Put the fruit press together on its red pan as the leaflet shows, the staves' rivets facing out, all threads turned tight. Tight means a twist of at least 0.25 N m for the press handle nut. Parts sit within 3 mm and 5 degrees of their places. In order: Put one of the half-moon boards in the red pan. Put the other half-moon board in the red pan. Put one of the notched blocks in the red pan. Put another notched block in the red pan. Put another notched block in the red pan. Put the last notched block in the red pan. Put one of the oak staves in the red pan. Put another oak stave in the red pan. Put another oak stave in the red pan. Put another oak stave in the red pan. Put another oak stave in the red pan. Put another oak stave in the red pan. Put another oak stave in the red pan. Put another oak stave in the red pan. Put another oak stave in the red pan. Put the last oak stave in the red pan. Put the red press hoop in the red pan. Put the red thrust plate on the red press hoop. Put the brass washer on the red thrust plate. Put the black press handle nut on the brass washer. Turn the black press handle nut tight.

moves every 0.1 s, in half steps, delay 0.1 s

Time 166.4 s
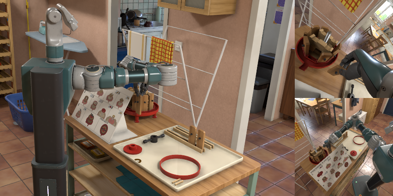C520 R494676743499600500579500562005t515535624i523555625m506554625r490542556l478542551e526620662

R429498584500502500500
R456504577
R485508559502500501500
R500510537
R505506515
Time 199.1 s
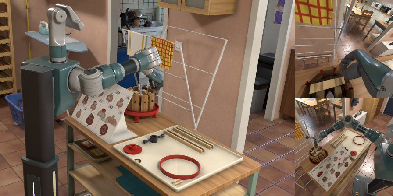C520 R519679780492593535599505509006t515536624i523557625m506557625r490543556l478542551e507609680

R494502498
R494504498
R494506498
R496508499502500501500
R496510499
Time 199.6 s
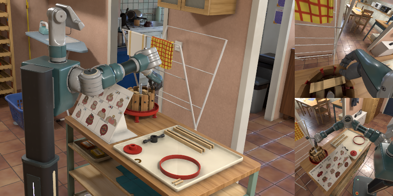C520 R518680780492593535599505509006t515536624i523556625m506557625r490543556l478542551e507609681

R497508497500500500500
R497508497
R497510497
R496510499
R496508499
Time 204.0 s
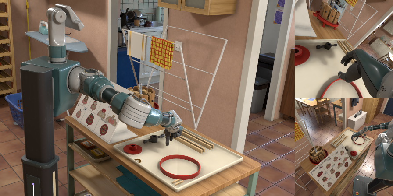C520 R537703649496598520525482595028t515525625i523568625m507569625r490541566l479539559e493628554

R531520379507468492500
R533520377505468491500
R537522378504472493500
R537522384504474493500
R536522398502480494500
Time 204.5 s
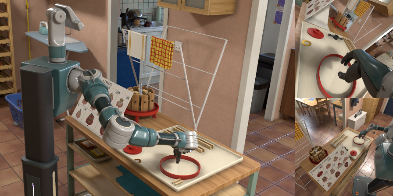C520 R546709616496597525498475597028t515525625i523568625m507569625r490541566l479539559e480645550

R533518420500484497500
R526514446498490499500
R516510466
R507506485
Re506508508
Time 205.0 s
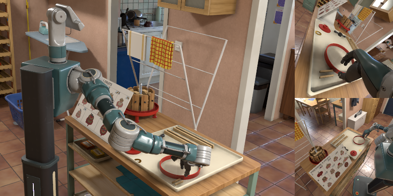C520 R553713600496596527488473595028t515525625i523568625m507569625r490541566l479539559e484649553

hold
hold
R497506503t500505500i500497500m500496500
R497514503498500499500t500506500i500496500m500495500
R497522503t500506500m500495500
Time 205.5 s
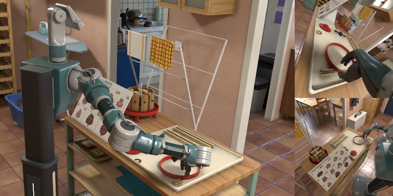C520 R553714599496596526488474596024t515528625i523566625m507566625r490541566l479539559e484650553

R497528503498500499500t500505500i500496501m500495500
R496526505t500505500i500496501m500495500
R497518503t500505500i500495500m500494500
R497508503t500505500i500493500m500494500
Rt500505500i500493500m500497500
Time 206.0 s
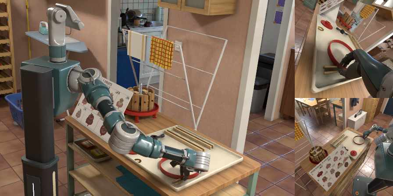C520 R552720599497597525487475596008t515536625i524560626m507558626r490541566l479539559e484653555

Rt500505500i500493500m500500499
R499500502i500495499m500499499
Rt501510496i499493497m499494498r500500498l500500499
Rt502520491i497489495m499489496r500500497l500500497
Rt503527486i496485493m499486493
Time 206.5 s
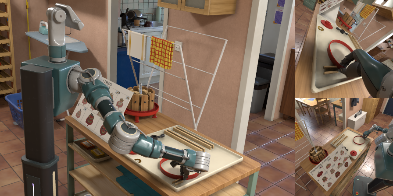C520 R552720600497597525487475596000t515540625i524554626m506555625r490541565l479539559e484653555

R499498502r500500497l501500497
Ri497485493r500500497
Rt503526488m498487493r500500497l501501498
Rr500500497l500500498
hold
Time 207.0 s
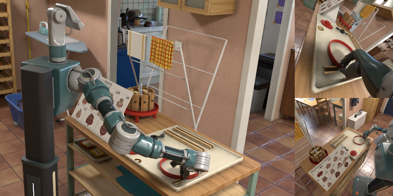C520 R553720600497597525487475596000t516541624i526554626m508554625r490541561l479540555e485653555

Rr500500498l501498500
Ri495488495
hold
hold
hold
hold
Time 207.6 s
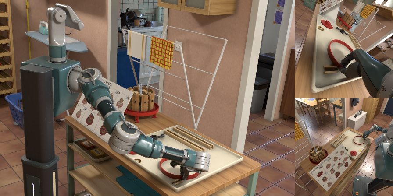C520 R553720600497597525487475596000t516542624i524554626m509554625r491540559l480538554e484653555

hold
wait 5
R498498506
R499498507
hold
hold
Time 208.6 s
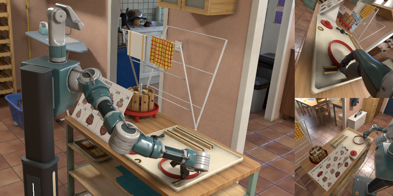C520 R553720600497597525487475596000t516541624i524554626m509554625r491540559l480538554e485653555

hold
R499484502
R499472502
R497464503
R496462502
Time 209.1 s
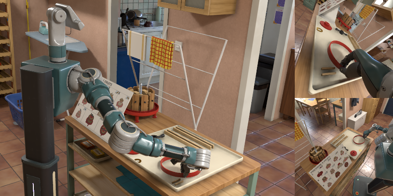C520 R553717600497597525487475596000t516541624i524554626m509554625r491540559l480538554e484652554

R499462502
R499458502
R498440506
R494424516
R484420552502498501500
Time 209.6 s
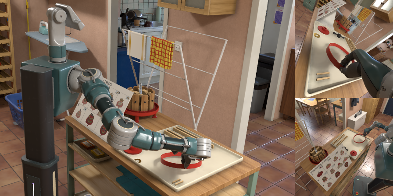C520 R552704601497597525487475596000t516542624i524555626m509555625r491540559l480538554e483647552

R472424590504496501500
R465438616504496501500e508482499
R463452627504496501500e520486507
R462460632507494501500e532490515
R462462632507494501500e538494520
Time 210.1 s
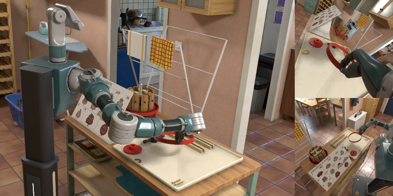C520 R545687627495596527484473595000t516542624i524555626m509555625r491540559l480538554e483641550

R461464630507494501500
R459462632509494502500
R461460630509494502500
R461458630509494502500
R462458629510494501500
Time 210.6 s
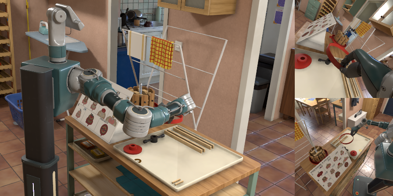C520 R534678661492594532479467592000t516542624i524555626m509555625r491540559l480538554e496638558

R461458627508492499500
R461456627507492501500
R462454629509494502500
R463452627509494502500
R463452624509494502500
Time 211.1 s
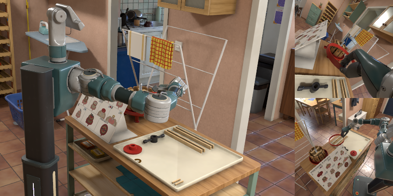C520 R524667695488592537474461588000t516542624i524555626m509555625r491540559l480538554e514631576

R462452626509494502500
R462454626508496499500
R461464627508496499500
R461478627507496501500e525466623
R463500627506496502500e516470628
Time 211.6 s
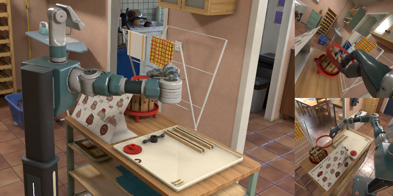C520 R514656729484590541469456584000t516542624i524555626m509555625r491540559l480538554e527622605

R466524621507496501500
R474546597506496500500
R483556568
R491550540
R494538522503500500500
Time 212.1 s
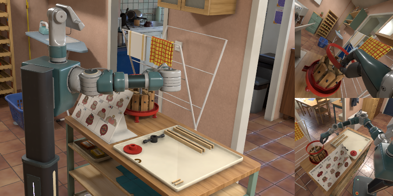C520 R507666755481588543467453582000t516542624i524555626m509555625r491540559l480538554e529621633

R498518509
R499506502
R498498499503502500500
R496498499
hold
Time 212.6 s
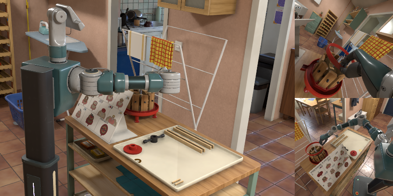C520 R507670757481588544468452581000t516542624i524555626m509555625r491540559l480538554e529624637

R496498499
R500506500496500505500
R503514503494500510500
R505518504492500512500
R503518503494498510500
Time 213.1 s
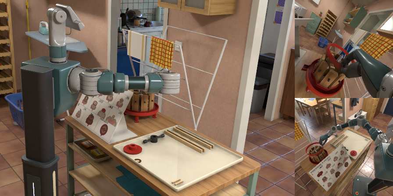C520 R507672758477588541470453583000t516542624i524555626m509555625r491540559l480538554e529625638

R500510500496500507500
hold
R497496497
hold
hold
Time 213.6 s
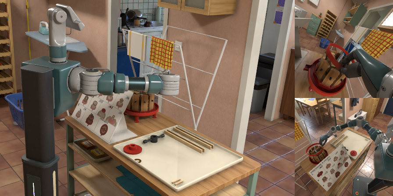C520 R508675758473588539472454584000t516542624i524555626m509555625r491540559l480538554e528627639

hold
R497498497
hold
hold
R497498497
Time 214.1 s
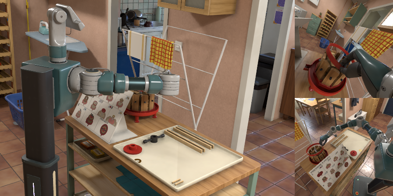C520 R508675758473588539472454584000t516542624i524555626m509555625r491540559l480538554e528627639

hold
hold
R496498499
R496504499500498500500e499514502
R496508499e499516502
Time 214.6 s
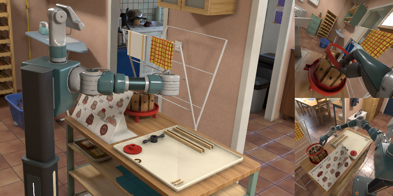C520 R508675758473588539472454584000t516542624i524555626m509555625r491540559l480538554e528627639

R496510499498500499500e499516502
R497508500e498516499
R497508500
R498510499
R496510499
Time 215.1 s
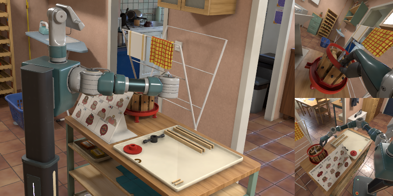C520 R508678758474589537471456585000t516542624i524555626m509555625r491540559l480538554e528631640

R491508498
R490502496
R488500495
R488500495
R488502495501500498500
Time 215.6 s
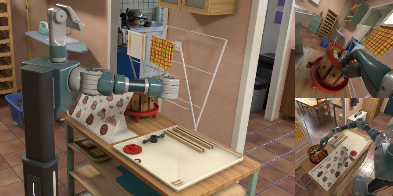C520 R507680757474589538471456585000t516542624i524555626m509555625r491540559l480538554e528632639

R493506496502500494500
R494504498504500490500
R494500498503500487500
R493496496505500486500
R493498496505498486500
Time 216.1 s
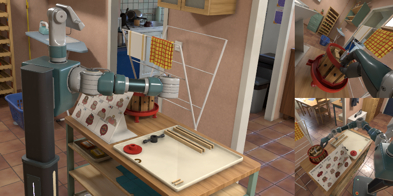C520 R506681757481590539468456584000t516542624i524555626m509555625r491540559l480538554e528631639

R496498499504500490500
R499498502
hold
hold
hold
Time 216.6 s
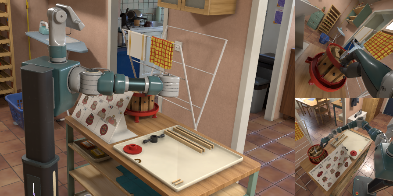C520 R506682757486590541465457583000t516542624i524555626m509555625r491540559l480538554e528629639

hold
hold
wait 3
R496496499500500500500
R497496500497500500500
R496496502496500499500
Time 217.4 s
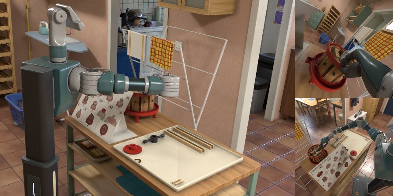C520 R506681757486590540465457583000t516542624i524555626m509555625r491540559l480538554e528629639

R496496502494500498500
hold
hold
R496498499
hold
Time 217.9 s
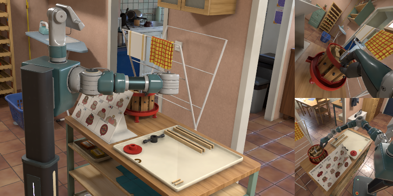C520 R506681758487592537464461585000t516542624i524555626m509555625r491540559l480538554e528627641

R496498499t501517493i498491497m498491495l499500500
Rt500504499i500498499m500498499l499500500
Rt500499500i500501500m500501500l501500500
Rt500499500l501500500
Rt500498499i499501499m500501499
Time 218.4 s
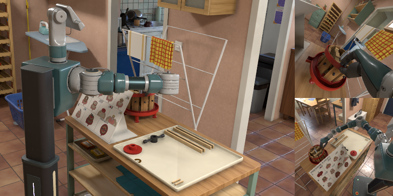C520 R506681758487592537464461585001t516541624i524557626m510557626r491540559l479538554e528627641

Rt500498499i499502499m500502499
Rt500493500i500507499m500506499r500500502l500500501
Rt499491501i500508500m498507500l500500502
Ri500505500m498505500l500501504
Rm498502500r500500502
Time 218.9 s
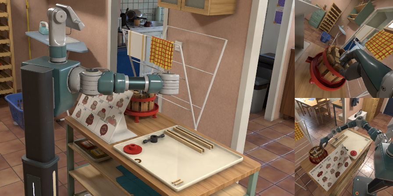C520 R506681758487592537465460585015t516533624i524563625m509563625r491540560l479538555e528627641

Rm499500500l500501503
R496498499r499500502
Rr499500502
R496494499r500500502l500500501
Rr500500502
R496494499r500500502
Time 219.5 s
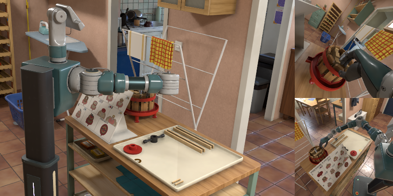C520 R506681758487592537464460585020t515530624i523564625m507565625r490540564l479539559e528627641

Rr500500502
hold
hold
R497494497t500496500i500504500m500504500
R497488497t500490500i500509500m500509500
R497472497t500486500i500514500m500514500
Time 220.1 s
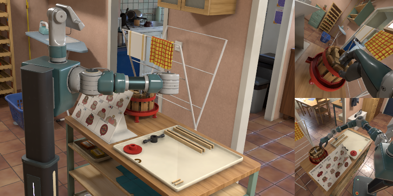C520 R506680758487592537464460585022t515529625i523565625m507566625r490540566l478539560e528627640

R496462489498496499500t500483500i500516500m499516500
R498478453497484497500i500512500e506496466
R500504418494470498500m500506500
R502526398491456495500
R501534395490446494500
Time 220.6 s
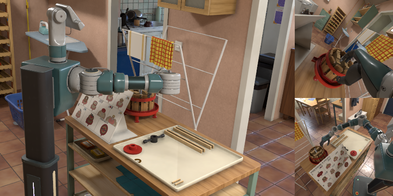C520 R506676749484593534455463581060t515509625i523585625m506584625r490540566l478539560e529625633

R499538398490442494500
R496538401491438492500e500508484
R492536403491436489500e500504494
R491534404489436488500e500502500
R488536404491434486500e500500500
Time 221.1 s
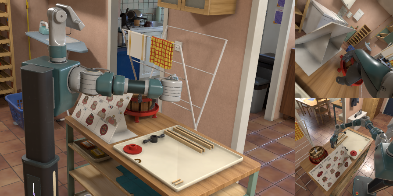C520 R506686722479596516417473549061t515509625i523585625m507585625r490540566l478539560e530629626

R484536406493434486500
R479536405496434486500
R475538404496434486500
R472536401498434485500
R469536401499436486500
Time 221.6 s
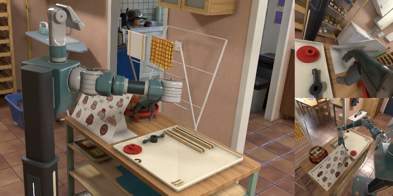C520 R503695696486599501401486495061t515509625i523585625m507585625r490540566l478539560e530630623

R468538400501442487500
R468540400502446489500e497498460
R468540409502456491500e496498462
R471536424502466494500e496498468
R475534449501480496500
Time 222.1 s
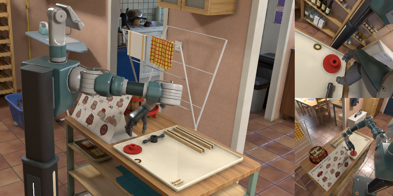C520 R496706671498600499415498447061t515509625i523585625m507585625r490540566l478539560e529630614

R482528471501490498500
R489518488
hold
hold
hold
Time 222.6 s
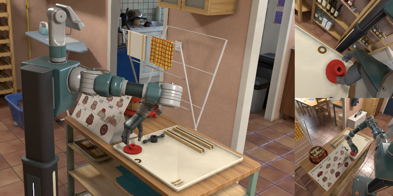C520 R492712663500600500421500439061t515509625i523585625m507585625r490540566l478539560e529630611

hold
hold
R500500500
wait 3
R496506499t500506500i500495500m500495500
R497516500501500498500
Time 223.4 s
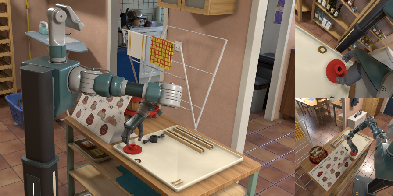C520 R493712664500600500421500439061t515509625i523585625m507585625r490540566l478539560e529630611

R497524500i500495500m500495500
R498528499t500504500i500495500m500495500
R498526499t500504500i500495500m500495500
R497520500t500504500i500495500m500495500
R497510500t500504500i500495500m500495500
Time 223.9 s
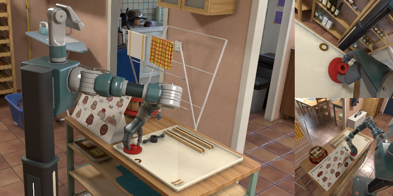C520 R493719664500600500421500439044t515517625i523576625m507576625r490540566l478539560e529632613

Rt500504500i500495500m500495500
Rt500504500i500495500m500495500
Rt500505500i500495500m500500499
Rt500505500i500495500m500501500
Rt500507498i500497499m500495498r500500499
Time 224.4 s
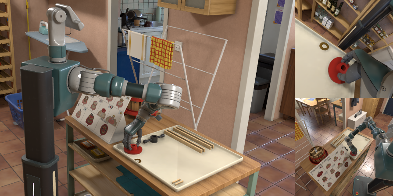C520 R492719664500600500421500439035t515521625i524570626m507572625r490540566l478539560e529633614

Rt501520494i499490497m499488497r500500497l501500498
Rt503532489i498484495m499483494
Rt504534488i498483495m499483494r500500497l501500497
Rt504534487i498482494m500483494r500500497
Rr500500497l501500497
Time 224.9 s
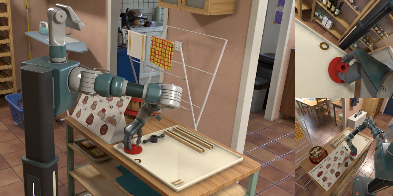C520 R493720664500600500421500439030t515524624i524569625m505569625r490540563l479539557e529633614

Rr500500497
R496496499r500500497l500500498
R496484499l500500498
R497470503
R504456522i497481494r500501498l500501498
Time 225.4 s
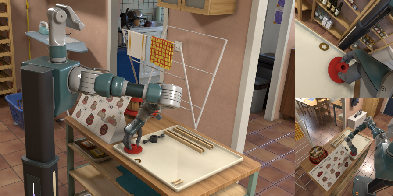C520 R492718664500600500421500439030t515524624i525569625m506569625r491540559l479539553e529632614

R515446547
R525446580498508499500
R531450601498516499500r499501499l500501499e504494565
R533454608500530500500e502494565
R531456604501542498500e500492555
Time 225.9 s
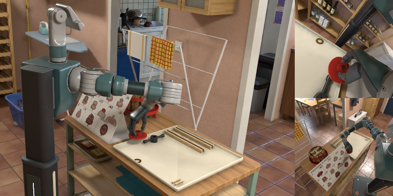C520 R499706682500600500416500446030t515524624i525569625m506569625r490541557l478541551e529631622

R529456597501550498500r500502499l500501500e499492544
R523456595501554498500
R519454594501558498500
R513454591501560498500
R509452587500562500500
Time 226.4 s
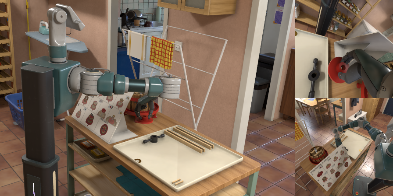C520 R506695708500600499400500491030t515524624i524569625m506569625r490543556l478542551e529629635

R504450586501562498500e496486529
R502450586501564498500e496480526
R497448585501564498500e496478523
R492448583501564498500e495478524
R490444581501564498500e493476529
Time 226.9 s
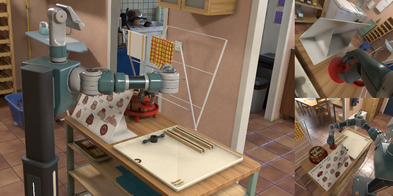C520 R507683731500600498412500547030t515524624i524569625m506569625r490543556l478542551e528626642

R486442583501562498500e491474532
R485442585501562498500e487468539
R480442586503560500500e483462544
R479442588501558498500e477458551
R478446592501554498500e468458567
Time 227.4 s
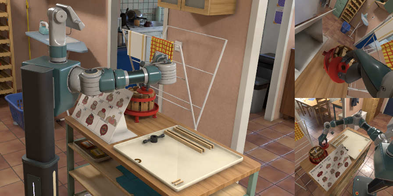C520 R504669754498600499450500587030t515524624i524569625m506569625r490543556l478542551e525617652

R477454594501550498500e460460574
R478470587501542498500
R478486574501532498500
R481500555501518498500
R485508535501508498500
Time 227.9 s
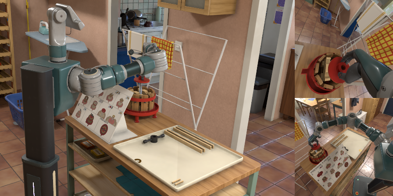C520 R498662777498600499486501599030t515524624i524569625m506569625r490543556l478542551e515609670

R492506515
hold
R497496497
hold
hold
